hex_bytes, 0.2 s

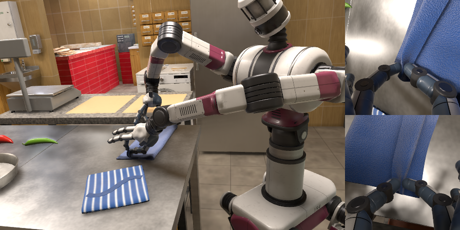R -131 453 1236, -3 81 -58, -99 -9 -8, 1, tips 0 -12 145, 23 80 144, 0 7 145, -23 81 144. L -196 447 952, -66 65 38, 72 70 5, 1, tips 0 11 145, 23 -81 144, 0 -8 147, -23 -81 144. Camera 446, -3 32 95, 100 8 0

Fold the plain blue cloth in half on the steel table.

80C80E80C800800800D3F80076F8178008827AC8008B482C8008A87868007FA7F87FF7F97F7D5F8008CD82780074F7818006E984980077E7AC
